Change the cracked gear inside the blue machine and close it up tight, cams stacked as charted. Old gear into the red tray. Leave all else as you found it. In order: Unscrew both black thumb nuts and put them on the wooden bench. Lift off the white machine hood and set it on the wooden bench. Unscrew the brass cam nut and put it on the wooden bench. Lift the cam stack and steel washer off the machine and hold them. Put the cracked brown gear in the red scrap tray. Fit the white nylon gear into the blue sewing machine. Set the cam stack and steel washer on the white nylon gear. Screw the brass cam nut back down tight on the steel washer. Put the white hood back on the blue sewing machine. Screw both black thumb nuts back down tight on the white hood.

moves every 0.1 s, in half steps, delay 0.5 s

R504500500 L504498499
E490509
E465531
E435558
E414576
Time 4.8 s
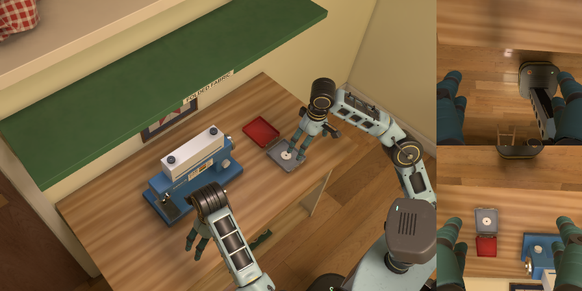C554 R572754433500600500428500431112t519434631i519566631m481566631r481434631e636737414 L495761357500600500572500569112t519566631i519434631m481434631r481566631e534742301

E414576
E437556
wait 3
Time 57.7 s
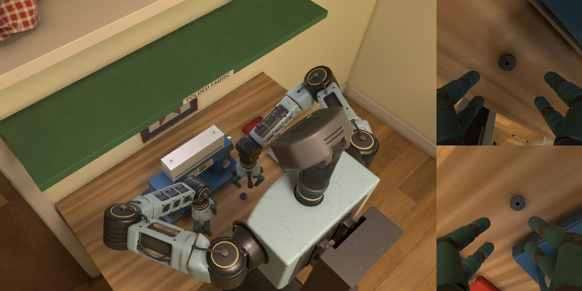C554 R529815435504600504400504504045t518469631i519531631m481529631r481471630e583725467 L491820396513599494526503596076t519548630i519456631m481458631r481543631e442728349

R558388521503648497500 L486364562506634518500
R557390522503648497500 L479386592505636512500
R556394521502644494500 L471416620502632507500
R551400520501634493500 L464446640500624503500
R544416516500614494500 L462472646502614501500
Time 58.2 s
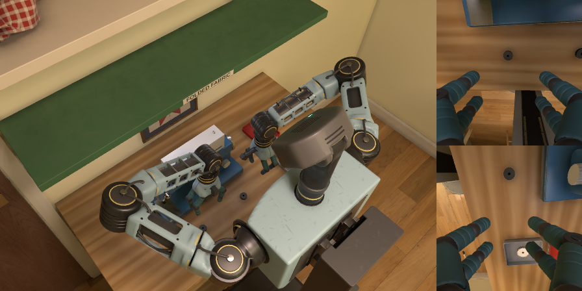C554 R540793440505600501451502587045t518469631i519531631m481530631r481470631e603717467 L490788400494599491584510553072t519544631i519456631m481456631r481544631e444709352

R534436513498588496500 L463488642503602500500
R523458507500558497500 L468498620503584500500
L475502591504564501500
L482502558503542503500
hold
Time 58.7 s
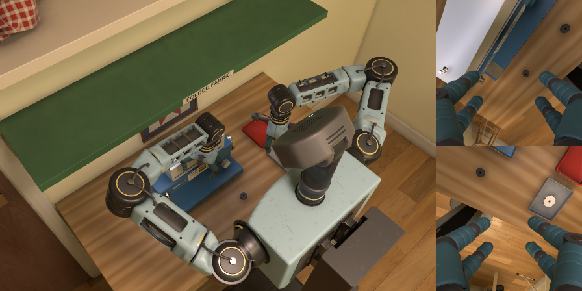C554 R552771444506600496546501589045t518469631i519531631m481530631r481470631e622712462 L485769421485599504593516467072t519544631i519456631m481456631r481544631e449700357

L495500512
R500498497 L499500502503504500500
hold
hold
L500500497500500500500
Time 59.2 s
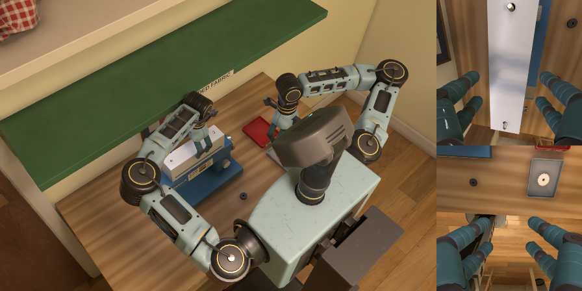C554 R555765446505600494572500569045t518469631i519531631m481530631r481470631e628712459 L480768442489599511566516426072t519544631i519456631m481456631r481544631e454705366

hold
hold
hold
L501498496
hold
R498498496 L500498494
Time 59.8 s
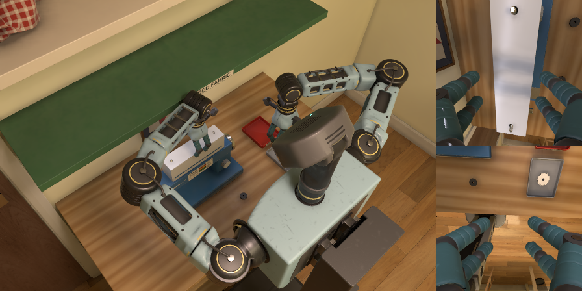C554 R555765446506600494572500569045t518469631i519531631m481530631r481470631e628712459 L479768444489599513564516425072t519544631i519456631m481456631r481544631e454705367

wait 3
L500502497
L500516497
L498532499500502500500
L500542497
L500544497
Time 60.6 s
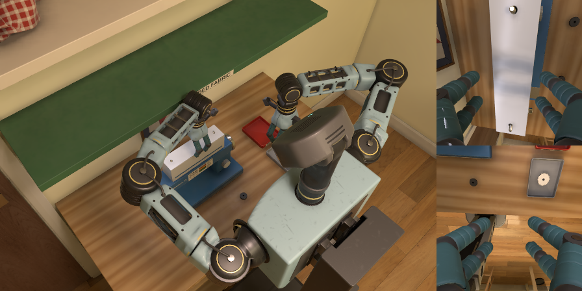C554 R555765446506600494572500569045t518469631i519531631m481530631r481470631e628712459 L480768443489599512564516425072t519544631i519456631m481456631r481544631e454705367

L500540497
L500534497
L500522497
hold
hold
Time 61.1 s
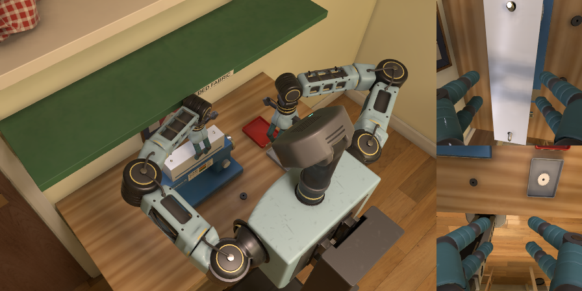C554 R555765446506600494572500569045t518469631i519531631m481530631r481470631e628712459 L479773443489599512563516424072t519544631i519456631m481456631r481544631e454707367

hold
hold
Lt500488500i500511500m500512500r500488500
hold
Lt500489500i500511500m500511500r500489500
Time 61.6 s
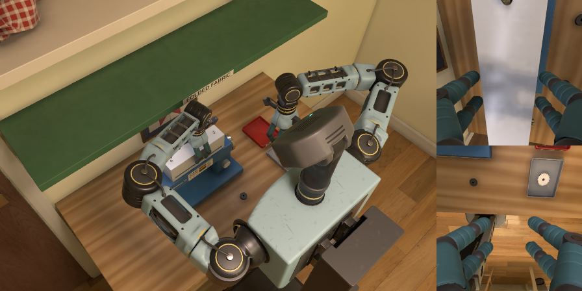C554 R555765446506600494572500569045t518469631i519531631m481530631r481470631e628712459 L479779444489599512563516424072t519544631i519456631m481456631r481544631e454710368

Lt500495499i500509499m500509499r500490499
Lt500485497i500524494m500525494r500475494
Lt500475493i500539487m500539486r500461486
Lt500474492i500539486m500540485r500460485
Lt500475493m500539486
Lr500461486
L500498497
hold
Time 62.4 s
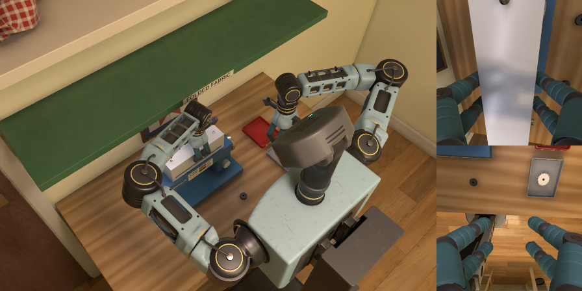C554 R555765446506600494572500569045t518469631i519531631m481530631r481470631e628712459 L479779443489599512563516424054t519535631i519465631m481465631r481535631e454710368

hold
L500468497
L500436497e504466495
L502404494
L505392491
L511390478
L511402462
L509426434
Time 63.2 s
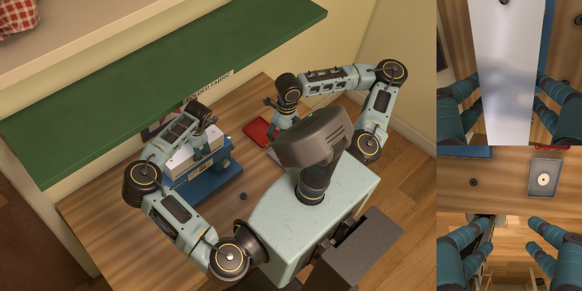C554 R555765446506600494572500569045t518469631i519531631m481530631r481470631e628712459 L479777444489599512563516424052t519534630i519465631m481466631r481534631e454710368

R494500495 L501456406
R467500493500498500500e460482516 L484480389
R430500490e420468529 L464494382
R391498489500496500500 L431506383
R363500488500494500500 L402514384
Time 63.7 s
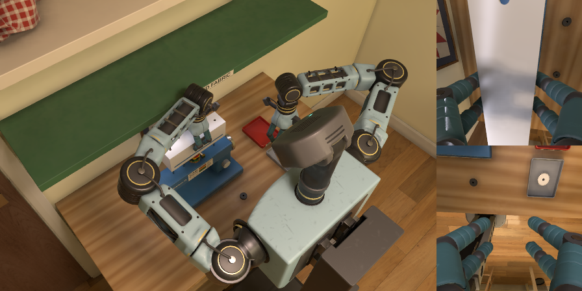C554 R555765446506600494572500569045t518469631i519531631m481530631r481470631e628712459 L481757440489599512563516424052t519534630i519465631m481466631r481534631e454700365

R347500485500492500500 L383520384e456528357
R340500484502492501500 L376524384e467536354
R340500481500492503500 L376524384e481538353
R340502481503492505500 L377524385e495542359
R342504481509492511500 L378526388
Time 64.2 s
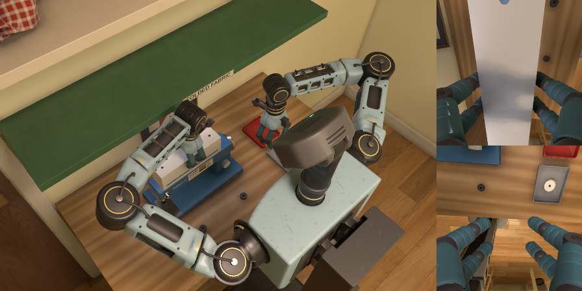C554 R541765445507600494571500570045t518469631i519531631m481530631r481470631e612706465 L472755417489599513563517424052t519534630i519465631m481466631r481534631e442699342

R345504481517492517500 L378536390
R358504484520492520500 L387558398
R377506487517494517500 L399584409
R411514490512496513500 L422614428
R444522494 L444638449
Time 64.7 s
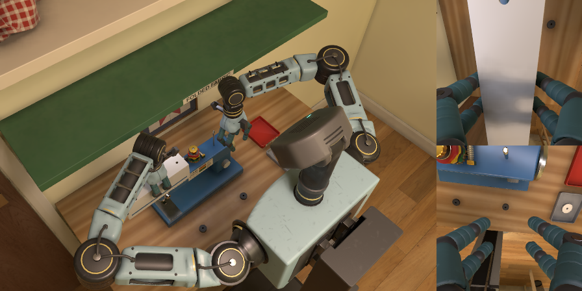C554 R511765443507600495567499574045t518469631i519531631m481530631r481470631e585703465 L449759397490599513563517424052t519534630i519465631m481466631r481534631e438705317

R474520499 L467654471
Re488498492 L482660484e492524519
L491656492e487522534
L495644493e486524541
L498618493e486520541
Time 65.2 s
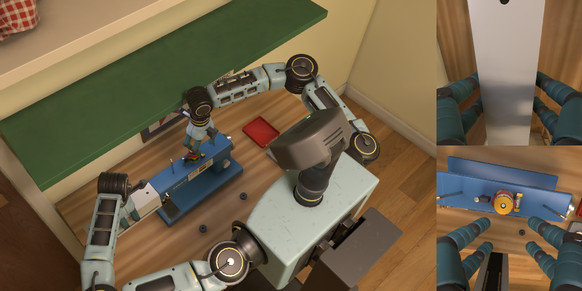C554 R485767440498600505564497577045t518469631i519531631m481530631r481470631e561704457 L428775379490599513563516424052t519534630i519465631m481466631r481534631e442715296

L500592494e490518533
L503570497
L504558498
L504550498
L503542500
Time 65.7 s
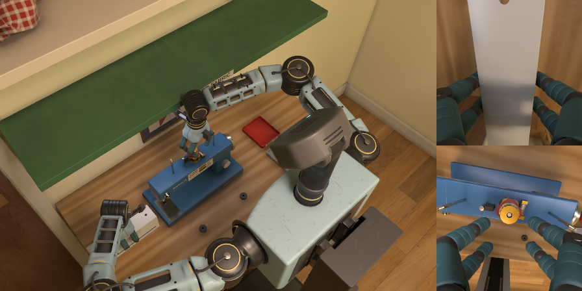C554 R483769440497600506564497577045t518469631i519531631m481530631r481470631e559705456 L423806376490599512563516424052t519534630i519465631m481466631r481534631e441721299

L503528500
hold
hold
hold
hold
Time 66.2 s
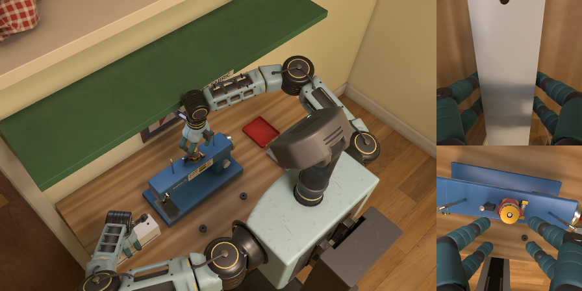C554 R483769440497600506564497577045t518469631i519531631m481530631r481470631e559705456 L423821376490599512563516424052t519534630i519465631m481466631r481534631e439724305

hold
R504500501
hold
hold
R504498501
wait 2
L503496500
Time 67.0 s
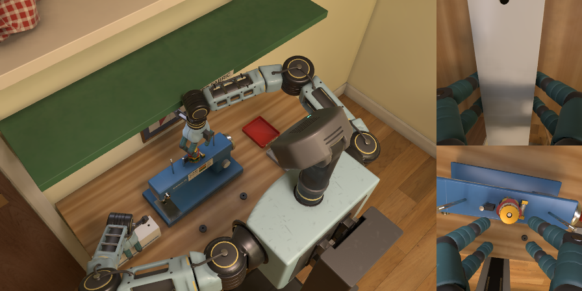C554 R483769440497600506564497577045t518469631i519531631m481530631r481470631e559705456 L423824376490599512563516424052t519534630i519465631m481466631r481534631e438725307

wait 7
R504520498 L504500498t500483496i500528492m500529492r500472492
R506540500 Lt500495499i500508499m500509499r500491499
R506552500502500501500 L503500497500498500500t500501500i500499500m500499500r500501500
R503546500 Lt500503500i500497500m500497500r500503500
R503530500 L501500498t500505500i500496500m500496500r500505500
Lt500510500i500492500m500492500r500510500
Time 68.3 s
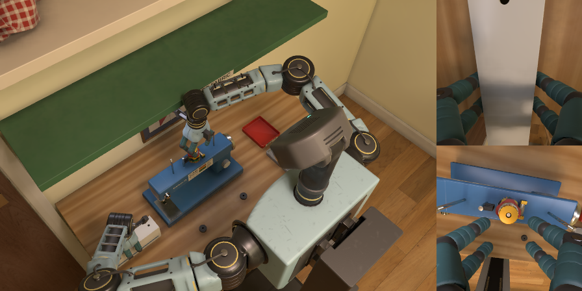C554 R483769440497600506564497577045t518469631i519531631m481530631r481470631e559705456 L423823376489599512563516424052t519534630i519465631m481466631r481534631e438725307

Lt500508501r500508500
Lt500504501i500496500m500495500r500505500
R503500500 Lr500501500
hold
hold
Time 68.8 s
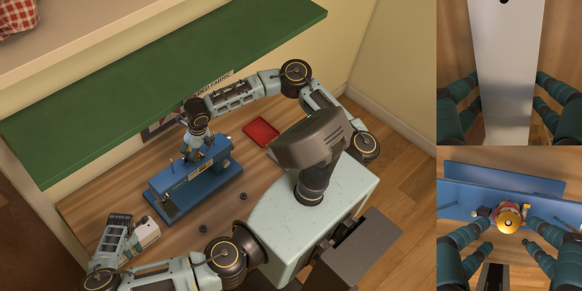C554 R483778440496600507564497577045t518469631i519531631m481530631r481470631e558708456 L423824376490599512564516424061t519538630i519461631m481461631r481538631e439725307

hold
L504498501
L506498502
hold
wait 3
R503498500500498500500t500512500i500488500m500488500r500512500 L503468500
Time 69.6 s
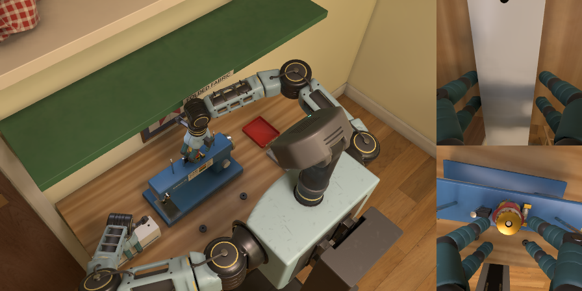C554 R483778440496600507564497577045t518469631i519531631m481530631r481470631e558709456 L423824376489599512564516425072t519544631i519456631m481456631r481544631e438725307

R503500500500496500500 L506436500
R504500501501492498500t500512500i500488500m500488500r500512500 L521406497498500499500
R506500500501490498500t500502499i500496499m500496499r500505499 L541390493496500499500
R506498502503482497500t500509496i500486495m500487495r500514494 L564382489491500498500
R507498504503470497500t500517492i500475488m500478489r500523488 L580376487488500498500
R508498506505452494500t500520491i500470485m500475486r500525486 L590374484487500497500
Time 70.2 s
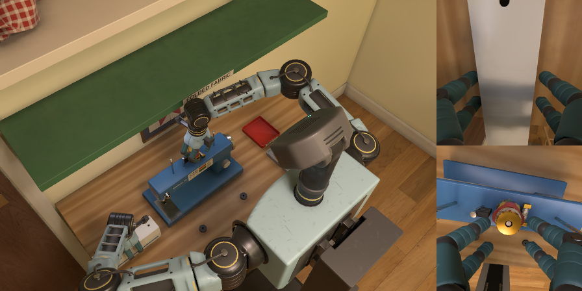C554 R483778440496600507564497577040t518472631i519528631m481528631r481472631e558709456 L423823376489599512564516425072t519544631i519456631m481456631r481544631e439725307

R508498509506430492500t500521492i500469485m500481490r500519490e497496497 L595374484485500495500
R508496515510402488500m500484492r500515492e495494496 L597374482484500497500
R507496519513376485500e495494496 L597376482484500497500
R503496521514360483500e497498497 L590384484485498495500
R499494523514352483500e498498499 L581396485485498495500
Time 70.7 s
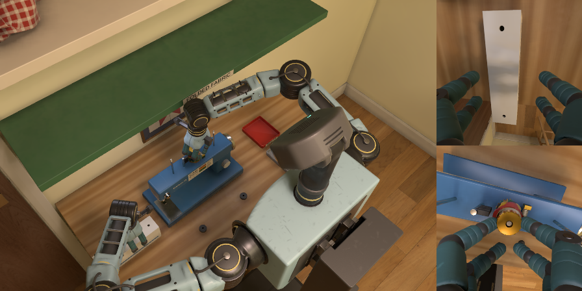C554 R483778441497600507556495583024t518480630i519520631m481509627r481492627e558709456 L431802375490599509564514424072t519544631i519456631m481456631r481544631e441721298

R493494520517350483500e498498499 L566416488
R489494519517348483500i500468483e498498499 L549438492491500498500
R484496515517348483500e497498497 L529464493
R482496511517348483500e498500499
R481496507517350483500
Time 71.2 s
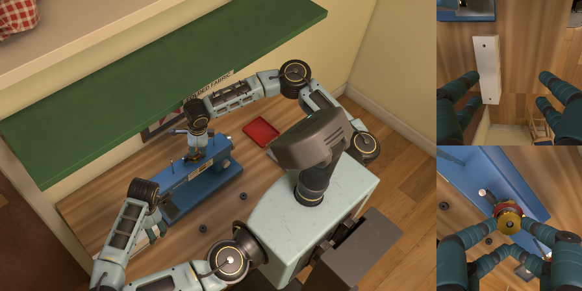C554 R484778443499599513490487599023t518481630i519520631m481506626r481495626e558708456 L449777372492600501564506424072t519544631i519456631m481456631r481544631e442716296

R480496502516350482500 L503498500498500499500
R480498496516348482500e500502500 L503498500
R481498492516348482500
R485498487514348483500
R487500484514348483500e503504503
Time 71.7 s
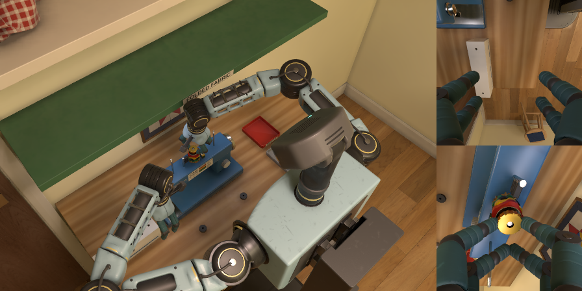C554 R481777447494598519408487537023t518481630i519520631m481506626r481495626e558708456 L459765370493600496565501424072t519544631i519456631m481455631r481544631e441712299

R493500481516348482500e502504501
R497500479517348483500e502502501
R501502477517348483500e497508500
R505502478517348483500i500470485e497508500
R511502481516348482500e497510500
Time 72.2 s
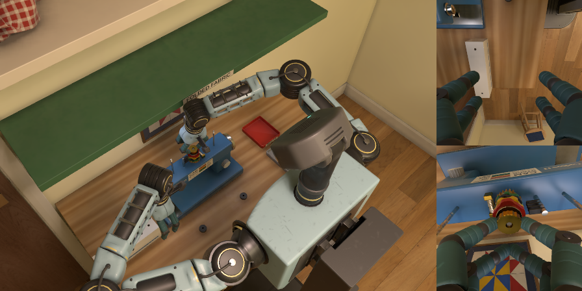C554 R477777447485597518422500437023t518481630i519519630m481506626r481495626e558709456 L459765370494600495565500424072t519544631i519456631m481455631r481544631e441712299

R514502483516348482500e497510500
R517502486517348483500e497508500
R520502488517348483500e500504500
R522502493517348483500e500506500
R522502495516356485500t500522490i500471486e502506501
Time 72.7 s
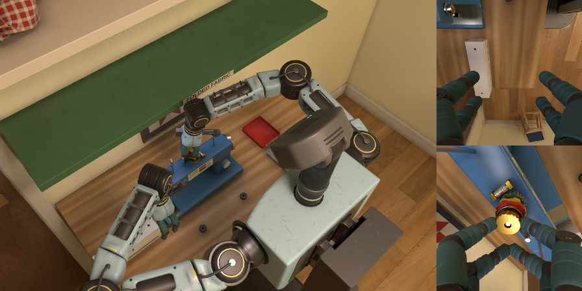C554 R475777442482598510518513402023t518480631i519518630m481506626r481495626e558710456 L459765369494600495565500424072t519544631i519456631m481455631r481544631e441712299

R517502499510396488500e500504500
R511500499505442494500
R506500500
hold
hold
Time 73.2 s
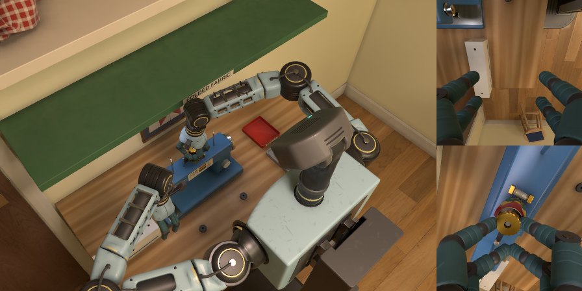C554 R478778439488599504595513470023t518480631i519518630m481506626r481495626e558711457 L459765370494600495565500424072t519544631i519456631m481455631r481544631e441712299

hold
Rt500511496i500484494m500492496r500508496
R503500500500502503500t500501500i500501500m500501500r500501500
R503500500500506503500t500498500i500502500m500502500r500498500
R501500498499512502500t500496500i500504500m500504500r500496500
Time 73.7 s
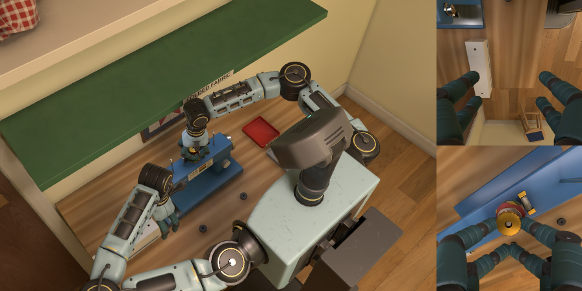C554 R480778439492600504598508516023t518480630i519519630m481506626r481495626e558711457 L459765370494600495565500424072t519544631i519456631m481455631r481544631e441712299

R498498499496530505500t500494500i500505500m500510502r500489502
R494498500495552506500t500495500i500506500m500513503r500486503
R490496502491588511500t500499500i500502500m500513503r500487503
R486496504488618514500i500500501r500490503e497496497
R485494508486638517500m500506502e497492497
R485494511484646518500r500496501e501490498
R489494517486650520500e497492497
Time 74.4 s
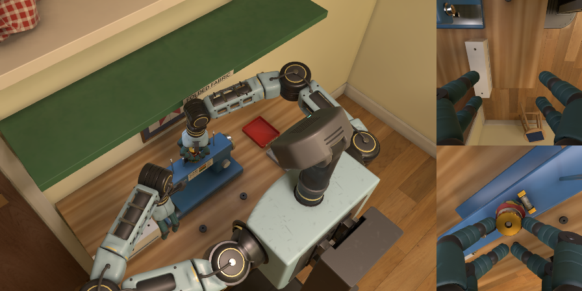C554 R480778439491600504599509509032t518476631i519523630m481511627r481490627e558711457 L459765370494600495565500424072t519544631i519456631m481455631r481544631e441712299

R492496519486650520500e497494497
R496498520486650520500m500501500e495492496
R500498521483650520500e497494497
R506496521483652520500e498496499
R512496520484652518500e497494497
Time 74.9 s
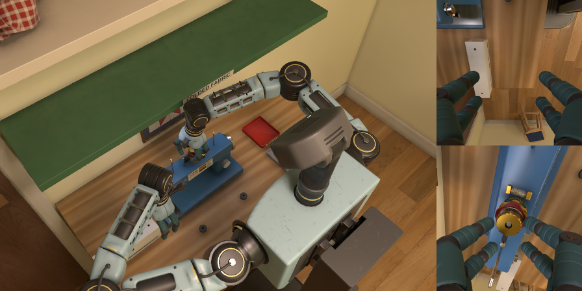C554 R477778440485599506576515436035t518474631i519525631m481524631r481476631e558711457 L459765370494600495565500424072t519544631i519456631m481455631r481544631e441712299

R516498519484652518500e497494497
R518498516484650518500e497494497
R521500513484650518500e497498497
R523500510484650518500e497498497
R523500504484652518500e497500497
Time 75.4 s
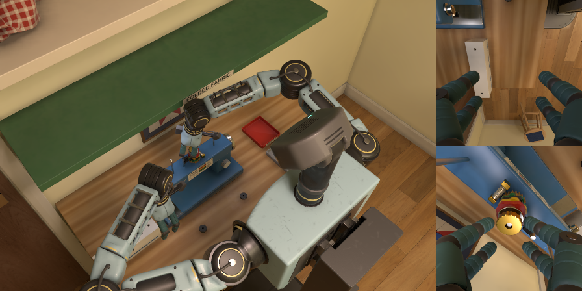C554 R475777444482597513480510403035t518474631i519525631m481525631r481475631e558709456 L459765370494600495565500424072t519544631i519456631m481455631r481544631e441712299

R524500500486652520500e498500499
R524500494486652520500e500502500
R525502490484650518500e496502499
R520502486484650518500e498500499
R517502483484650518500
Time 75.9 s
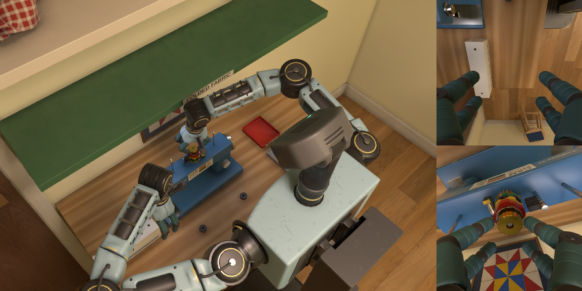C554 R478777447488597519405494470035t518474631i519525631m481526631r481475631e558708456 L459765370494600495565500424072t519544631i519456631m481455631r481544631e441712299

R514502480484650518500
R510504479484652518500
R504504477484652518500e500504500
R498502477484652518500e497498497
R494500479484650518500
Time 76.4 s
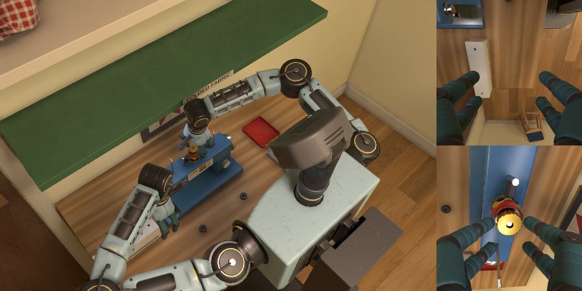C554 R483777446496598518429484569035t518474631i519525631m481526631r481475631e558708456 L459765370494600495565500424072t519544631i519456631m481455631r481544631e441712299

R493500481486642517500
R493500486490604512500
R498500493494558508500
hold
R503498500
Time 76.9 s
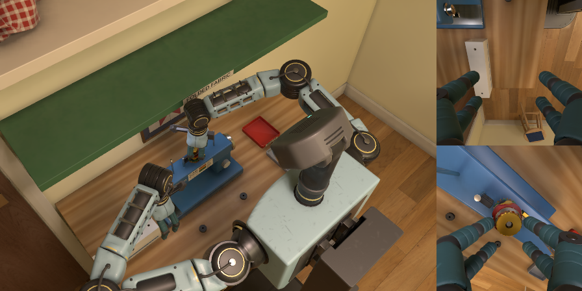C554 R484778442498599510528491596035t518474631i519525631m481526631r481475631e558709456 L459765370494600495565500424072t519544631i519456631m481455631r481544631e441712299

hold
hold
R503498500500498500500t500504500i500495500m500495500r500504500
R503498500500496500500
R504498501500492500500t500504500i500495500m500495500
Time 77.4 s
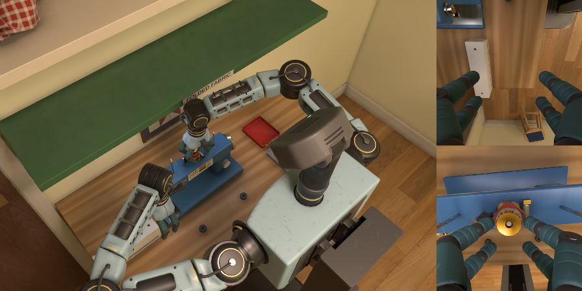C554 R482778439495600505581501558035t518474631i519525631m481526631r481475631e558709456 L459765370494600495565500424072t519544631i519456631m481455631r481544631e441712299

R504498501501488498500t500504500i500495500m500495500r500504500
R507498504503470497500t500502501i500499500m500496500r500504501
R509498505505446494500t500499500e497496497
R512498510509412489500t500504498i500491497m500494498r500505498e497496497
R513498516513382485500t500510496i500484494m500488495r500511495e495496496
R510498519514362483500t500514495i500478491m500483492r500516492e497498497
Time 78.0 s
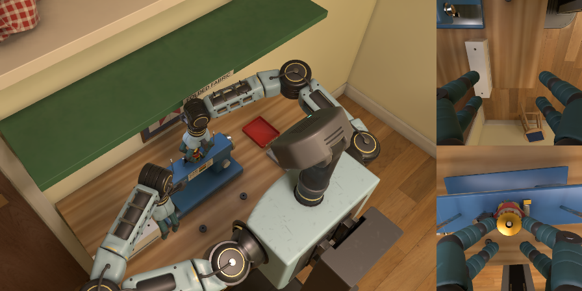C554 R482778440495600505580501559028t518478631i519522631m481521631r481478631e558709456 L459765370494600495565500424072t519544631i519456631m481455631r481544631e441712299

R506496521514354483500i500479492m500486494r500513495
R503496521516350482500t500513496i500479492
R497496521517350483500m500495498
R493494520517350483500e497496497
R490494518517350483500e497494497
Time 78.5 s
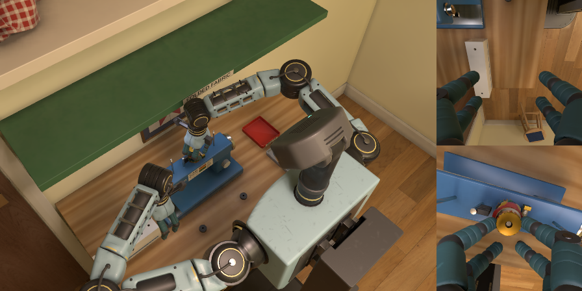C554 R483778441497600508548494588025t518479631i519520631m481513629r481485629e558708456 L459765370494600495565500424072t519544631i519456631m481455631r481544631e441712299

R485494514516350482500e495494496
R484496510516350482500e498498499
R482496506516350482500e498500499
R480496502517348483500e500502500
R480496496517348483500e500502500
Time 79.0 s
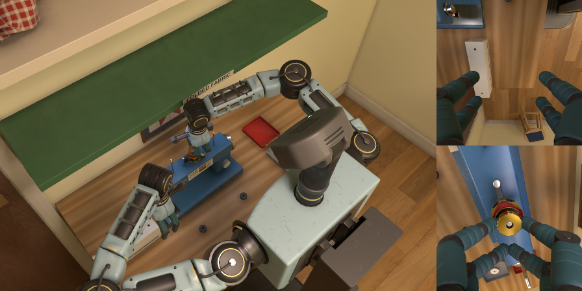C554 R483778445497599516448485584024t518480630i519520631m481505626r481493627e558709456 L459765370494600495565500424072t519544631i519456631m481455631r481544631e441712299

R482498493517348483500e502502501
R485498487516350482500
R487500484516350482500
R492500482516350482500
R496500480516350482500e502506501
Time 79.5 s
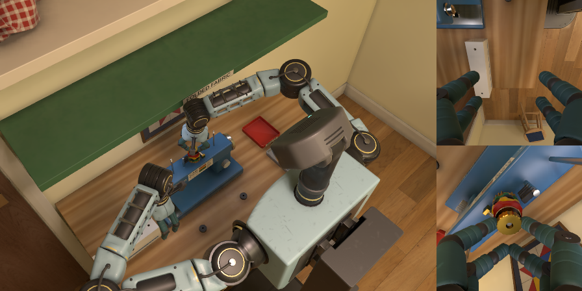C554 R479777448490597520401491495024t518480630i519520631m481505626r481493627e558708456 L459765370494600495565500424072t519544631i519456631m481455631r481544631e441712299

R500500479516350482500e500504500
R505502478516348482500e500504500
R510502479516348482500e497510500
R513502482517348483500e497508500
R517502486517350483500e502506501
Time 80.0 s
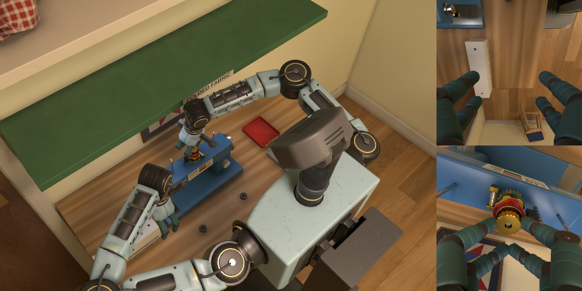C554 R475777445483597515456506410024t518479631i519519631m481505626r481493627e558709456 L459765370494600495565500424072t519544631i519456631m481455631r481544631e441712299

R520502488516350485500e497506500
R522502493516350482500e500506500
R522502495514356483500e502506501
R517502499510394488500e500504500
hold
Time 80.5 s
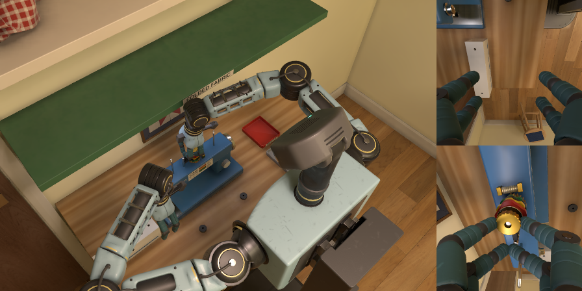C554 R476777440484598507557515419024t518479631i519519631m481505626r481493627e558710456 L459765370494600495565500424072t519544631i519456631m481455631r481544631e441712299

R506500500
hold
hold
hold
Rt500507498i500489497m500497499r500503499
